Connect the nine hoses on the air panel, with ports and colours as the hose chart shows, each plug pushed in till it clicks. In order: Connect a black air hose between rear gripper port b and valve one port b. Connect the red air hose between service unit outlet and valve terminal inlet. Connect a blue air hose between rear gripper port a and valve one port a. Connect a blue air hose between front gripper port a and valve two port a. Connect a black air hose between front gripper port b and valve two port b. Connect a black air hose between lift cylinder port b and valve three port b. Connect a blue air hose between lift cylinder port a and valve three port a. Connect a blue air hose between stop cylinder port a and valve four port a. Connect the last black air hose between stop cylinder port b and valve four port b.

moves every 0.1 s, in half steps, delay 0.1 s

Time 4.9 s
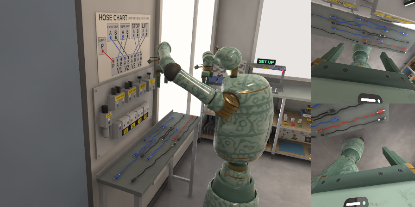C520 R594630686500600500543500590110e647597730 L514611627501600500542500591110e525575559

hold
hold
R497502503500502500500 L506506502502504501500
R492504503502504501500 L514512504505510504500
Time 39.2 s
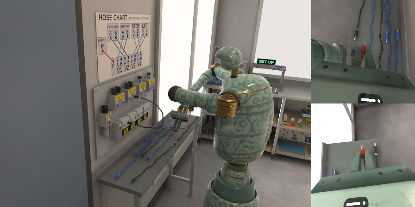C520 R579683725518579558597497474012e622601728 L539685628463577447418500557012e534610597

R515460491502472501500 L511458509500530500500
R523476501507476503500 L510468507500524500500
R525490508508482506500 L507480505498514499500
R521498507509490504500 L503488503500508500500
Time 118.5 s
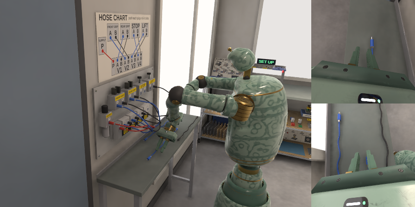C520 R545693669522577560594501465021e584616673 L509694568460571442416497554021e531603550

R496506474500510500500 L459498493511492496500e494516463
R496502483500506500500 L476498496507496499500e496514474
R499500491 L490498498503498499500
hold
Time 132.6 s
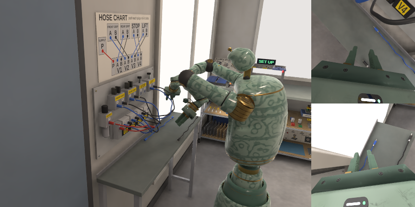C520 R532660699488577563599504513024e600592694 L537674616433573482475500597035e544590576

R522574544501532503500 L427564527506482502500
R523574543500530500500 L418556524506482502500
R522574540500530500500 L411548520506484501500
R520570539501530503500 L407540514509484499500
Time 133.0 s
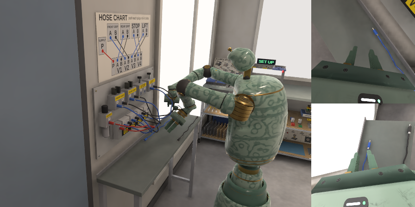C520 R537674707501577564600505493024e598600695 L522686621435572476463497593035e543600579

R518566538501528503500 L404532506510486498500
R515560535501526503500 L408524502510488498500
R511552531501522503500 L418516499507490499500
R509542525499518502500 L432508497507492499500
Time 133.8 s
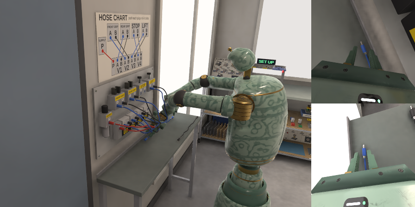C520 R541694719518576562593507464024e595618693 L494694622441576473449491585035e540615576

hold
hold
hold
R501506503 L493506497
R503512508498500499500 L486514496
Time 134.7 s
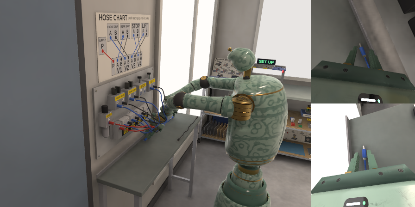C520 R542697721518576562593506464024e595620693 L491697621441576474449490586035e540618576

R501512503 L503512499e500516496
R502518501 L505506498
R501518498 L503508497
R501516498 L501512498
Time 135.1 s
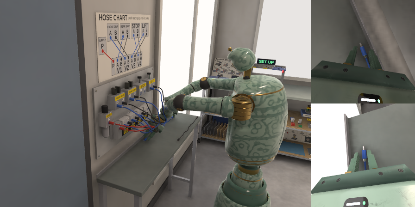C520 R542700722518577561593507464024e595622693 L491700621441576474450490586035e540621576

L500508500
R500502500 L500502500
hold
hold
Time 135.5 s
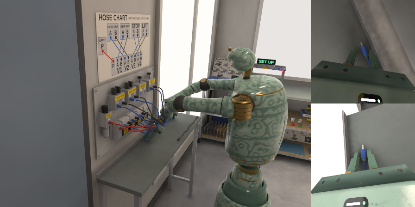C520 R542702722518577562593507464024e595624692 L491702621441576474450490586035e540622576

R501498498500500500476 L501498498502500501465
hold
L500500500500500500500
R502500501
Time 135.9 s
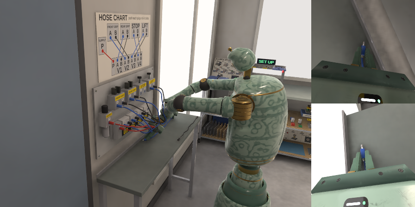C520 R542702721518577561593507464012e595624692 L491701621440576475450489586012e540622575

hold
R501500503
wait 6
L500500500
hold
hold
hold
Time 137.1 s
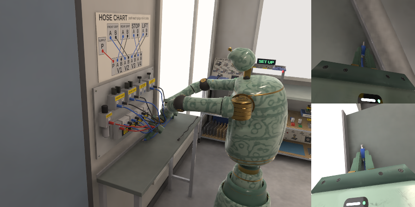C520 R542702721518577561593507464012e595624692 L491701621441576474449489586012e540622576

L500498500
hold
hold
L501500498
hold
L501500498500500500510
L501500498500500500509
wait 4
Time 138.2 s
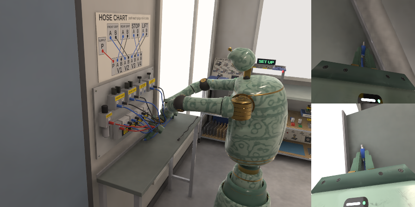C520 R542702722518577561593507464012e595624692 L491701621441576474449489586020e540622576

L501494498
L499488497
L503480499
L510472502
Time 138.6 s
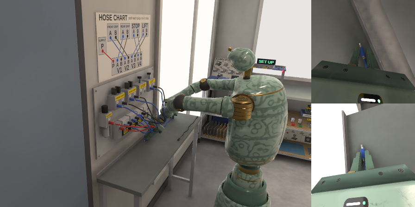C520 R542702722518577561593507464012e595624692 L491700621440576474450489586021e540621575

L514468504
L515474506
L511484505
L506492502
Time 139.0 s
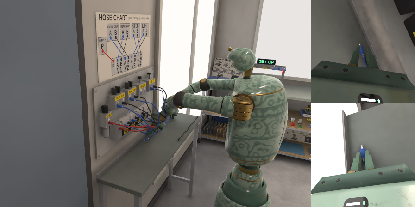C520 R542702722518577562593507464012e595624692 L493695622441576475449489586021e539616575

hold
hold
hold
L503500499
hold
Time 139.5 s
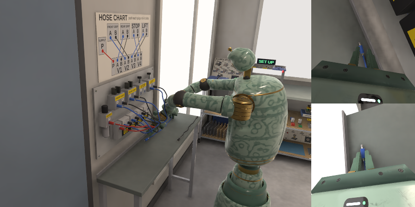C520 R542702722518577561593507464012e595624692 L494694622441576474449489586021e540615575

hold
hold
L496508498500490500506
L493516495500482500500
L493518495500482500500
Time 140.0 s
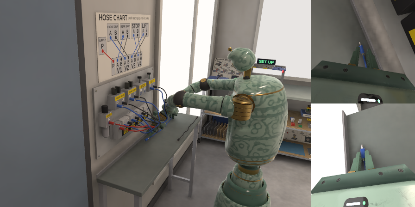C520 R542702722518577562593507464012e595624692 L494695622441576473447489584021e540616576

L495514496500484500500
L499516497
L500518500
L500520500
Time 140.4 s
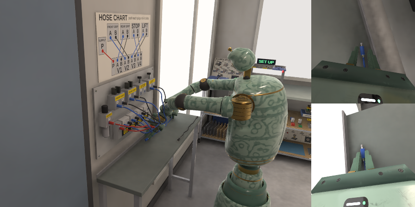C520 R542702722518577561593507464012e595624692 L493698621445576466438490578027e543621580

L500516500
L503510499
hold
hold
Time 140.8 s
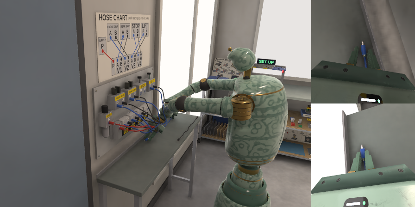C520 R542702722518577561593507464012e595624692 L493702621445576466438490578027e544624581

L500500500500500500473
hold
hold
hold
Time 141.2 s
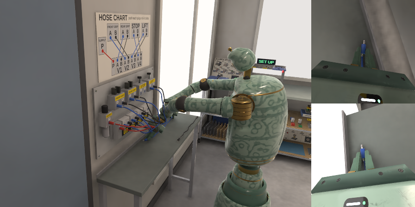C520 R542702722518577561593507464012e595624692 L493702622445576466438490578013e544624581

hold
hold
R502488505499498502500 L509488499497500501500
R505476509498494506500 L518472503496504505500
R508460512497490512500 L534450512492508509500
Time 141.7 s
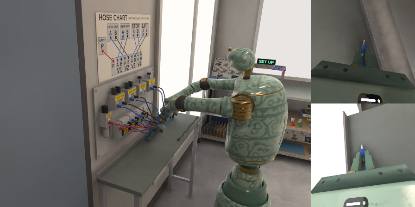C520 R542701722516577561594508466012e596623693 L494700622444576466439490578012e544624581

R510446513496486515500 L548432521489510510500
R506442511492484518500 L558424527489512510500
R499446508489482519500 L563424531489514510500
R491452501489480519500 L565426537492516509500
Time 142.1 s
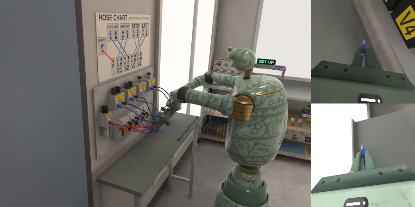C520 R543690725500581559595518475012e605613704 L504686627435568466447491584012e545612584

R485456494489478521500 L564426543493516506500
R481462483488478523500 L561424546496518505500
R478470471485478524500 L556426548496520505500e530452517
R474474460485476524500 L549426547497522503500
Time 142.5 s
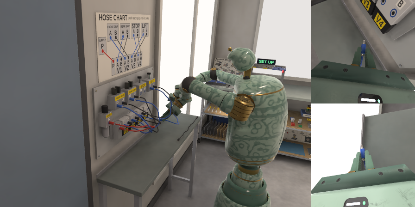C520 R540682723478584549594532489012e616608712 L517670636428564473459492591012e552598589

R470478452485476524500 L541422546498522499500
R469480445485476524500 L534420543501522498500
R468480438485476524500 L526418540501522498500
R469482435485476524500 L521416537500522500500
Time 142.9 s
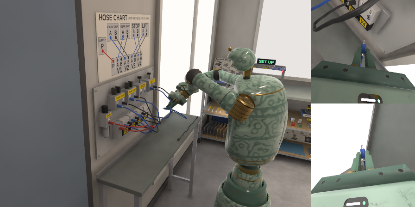C520 R533677712455583534588548501012e622609716 L526653646424564485475493597012e557588590

R469484435485476524500 L514416532501522498500
R469486435485476524500 L510414528501522498500
R468486432484476526500 L506414522499522497500
R470486428484476526500 L500416511499522497500e496464468
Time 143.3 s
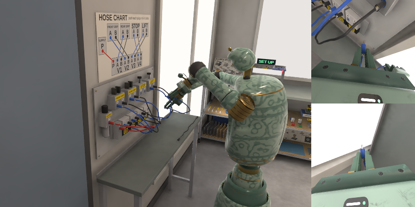C520 R526674698436576516577563510012e624613717 L529635653424565498492493599012e560577587

R473486427485476524500 L495420502499520497500
R473486425485476524500 L485430489499520497500
R472484423486476527500 L478438475497520497500
R474484419486478529500 L469450461498518495500
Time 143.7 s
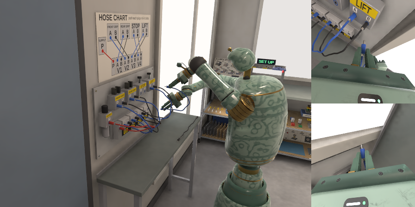C520 R519671682422563496562577515012e624619717 L527618653426566509507495600012e559569579

R476484418486480529500 L461460448496518494500
R477484416488480528500 L453474438496518494500
R477482412487480529500 L448484430496516494500
R477482407487482529500e491606459 L444498424496516494500
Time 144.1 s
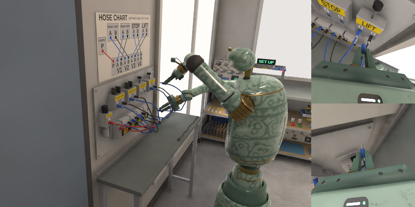C520 R514667664413544477542590515012e622629715 L517611641431570518521496598012e552565562

R480482411489484530500e499634441 L443510421494516493500
R478482419489488530500e499628426 L441522420494514493500
R478482421490490528500e494608417 L440530422496514494500
R478482421491492527500e489588415 L442536427495512496500
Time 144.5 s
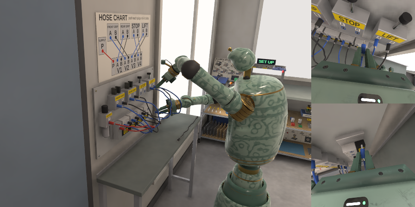C520 R508664644410523464521597511012e620653703 L505614624436574523532499595012e544568542

R478482421492492525500e484568417 L445538431495512496500
R473478427492494518500e473542425 L456532446495510496500
R469474436494496513500e468524432 L468522462497506497500
R471474451497498507500e470512444 L483512479
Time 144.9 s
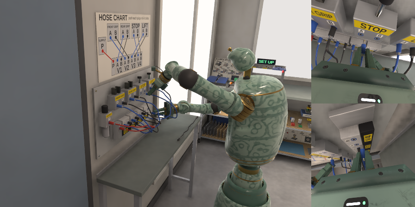C520 R501659626410506458504600506012e614668683 L493622610441577526541500591012e540577525

R476476464498500504500e474506454 L494504493500502500500
R483482478e481502468
R490488487e489502480
R496496494
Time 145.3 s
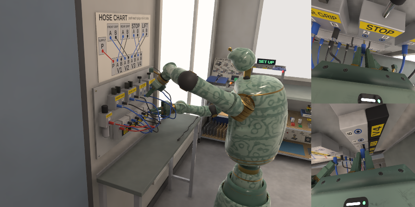C520 R497655621410504458502600505012e610668676 L492623609442577526542500591012e539577524

hold
hold
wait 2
R502500505 L499492497500502500500
R503500512501498503500e505500509 L497486497500506500500
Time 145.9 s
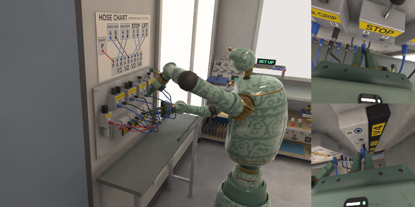C520 R497655621410504458502600505012e610669675 L492623609442577527542500591012e539577524

R501500513e505500509 L496486498500506500500
R500502511e502498505 L496490500500504500500
R495500507e497498501 L493494501
R491498505e494496498 L490496502
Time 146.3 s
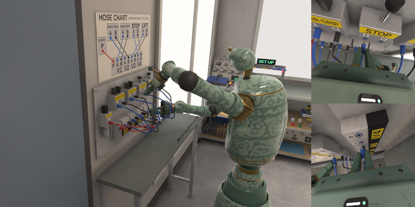C520 R497656623410503457501600505012e611668676 L491620609443577529545500589012e540577523

R489498506e493496497 L489498506
R486498507e492494499 L488498508
R486500507 L486500507
R483498508 L483500508
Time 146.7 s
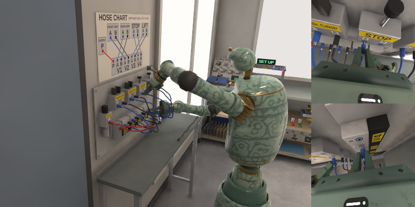C520 R495656624410504456502600505012e609668676 L489620610443577528545500589012e539578525

L484500506
hold
hold
R487498505501504503500 L487502505504500506500
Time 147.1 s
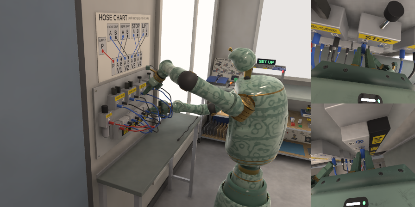C520 R494656625410504456502600506012e608666677 L488620610443578528545500589012e539578526

R482498505501506503500 L482502507503500508500
R483498504499498502500 L479500508500500500500
R481498509499492502500 L478500510498500495500
R476498511500498500500 L475502513
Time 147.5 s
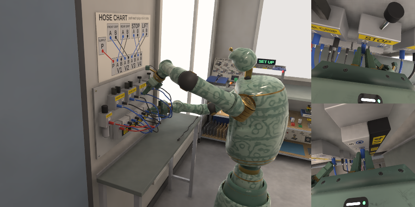C520 R493656625411503454501600506012e607663680 L486620611444578527544500590012e539578527

R472498514500506500500 L476504511502502505500
R473500512499508502500 L470504513
R470500515 L465504515
R467500516
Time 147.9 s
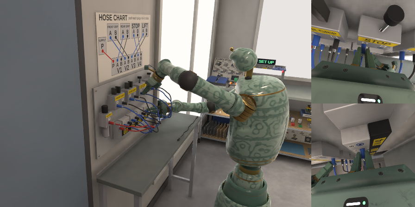C520 R492656625411504455502600506012e606662679 L486620611445579527545500589012e538579528

hold
hold
R483498508 L482500507
R497498503 L495498502
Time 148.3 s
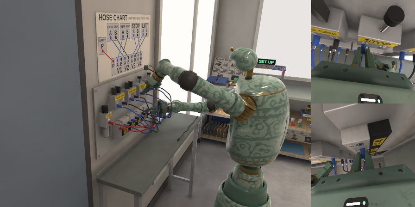C520 R492656625411504455502600506012e606663679 L486620611445579527545500589012e538578528

R502498501 L501498498
R504498500 L505498498
R506496501 L505498498503500503500
hold
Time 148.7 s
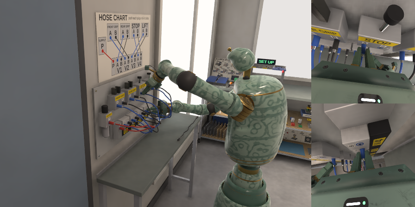C520 R492656625410504457501600506012e607666677 L486620611443577529545500589012e539578526

hold
R504496500500500500512 L504496500500500500512
R504496502 L503496499
hold
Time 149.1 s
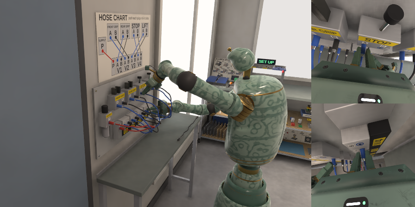C520 R492656625410504457502600506024e607666676 L486620611443577529545500589024e539578525

hold
hold
R501500498
hold
hold
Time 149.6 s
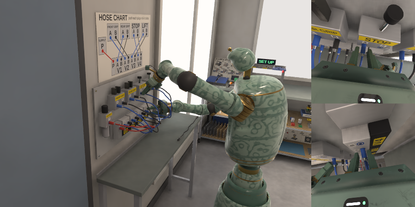C520 R493656625410504457502600506024e608666677 L487620610443577529545500589024e539578525

hold
R511498505 L508492497
R525498508 L516484494
R546500513 L520478493
R565500517 L523476492500498500500
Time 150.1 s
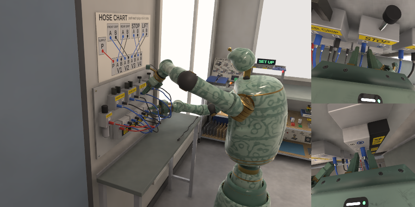C520 R495656626410504457502600506024e610667678 L488618610443576529545500589024e539577524

R569504527502500494500 L530478496498494499500
R566510539503502488500 L539478501498488499500
R552518557505504478500 L554476506498482499500
R540524569508506471500 L569476506500476500500
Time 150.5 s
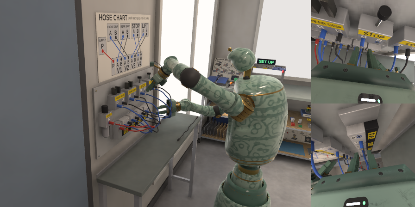C520 R509657632410508458506600507024e622672684 L494614609441577526541500591024e542573524

R535526576509508469500 L577484507500472500500
R535526576510510467497 L581494509498470499497
R536526572512512468500 L581502509499470497500
R538526569512514468500 L579510508499472497500
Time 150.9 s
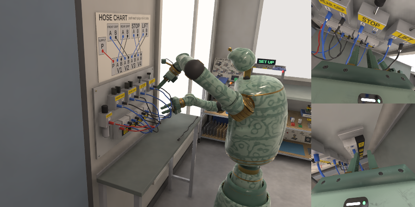C520 R517662648412531465529595512021e628667696 L510610611437577514522500597021e547564531

R539526567512516468500 L576516506498472499500
R541526566512518468500 L574520506498472499500
R543526562511518470500 L571526507499472497500
R545526558513518471500 L567532507499474497500
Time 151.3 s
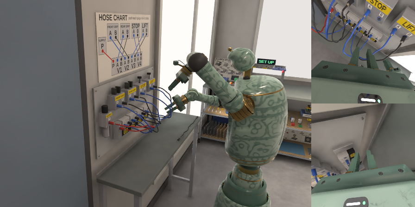C520 R526668663418553478551585514021e633659705 L526613612436577500501501600021e552559542

R545526557513520471500e512472523 L560540506498474499500
R547524557514522471500 L556546507498474499500
R548526555514522471500 L551550509499474497500e501520564
R549526554514522473500e507460525 L546554509501472498500e497528562
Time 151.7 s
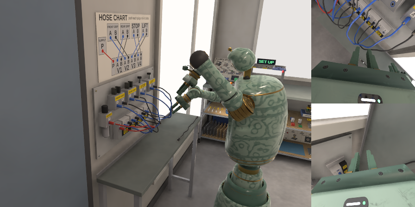C520 R536674676429570495570571512021e636653711 L540622614438578487481502598021e555558555

R550526552514522473500e507446529 L539560510500472500500
R551526553514522473500e503438529 L535564511500474500500
R554524552514522473500e502440525 L528566512501474498500
R555524550514522473500e500446520 L521568511501474498500
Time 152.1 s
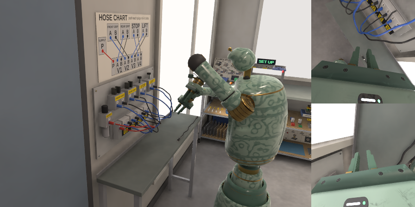C520 R547679687445582514583555506021e638642717 L549635616443578474461502592021e555565568

R555522550516522474500e498448514 L512570512500474500500
R555522550516524474500e495452511 L505572513500476500500
R556522548516524474500e494458508 L499574513500476500500
R556522546516522474500e493464506 L496578514502474501500
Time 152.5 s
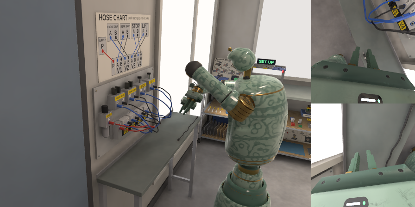C520 R559684698465588531592538496021e639631720 L551650619449578463443503582021e554576580

R556520546516522474500e492468503 L494578515502474501500
R558520547515524476500e490468502 L492576514502476501500
R559518545515524476500e491476501 L490578513501476503500
R559518545516522474500e489480500 L490578513501474503500
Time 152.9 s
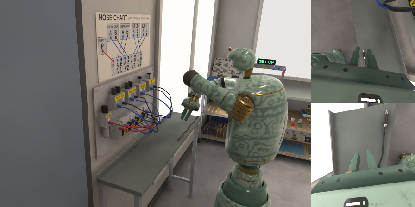C520 R571689708487588545596522483021e638624722 L550667622457578454428502570021e553591587

R557518544516522474500e487482499 L492576514502476501500
R556516542517522477500e486486496 L493574517502476501500e505578519
R552514536514520478500e488488497 L495568517501478503500e508582517
R544512530512516481500e486490496 L494558513501482503500e510574511
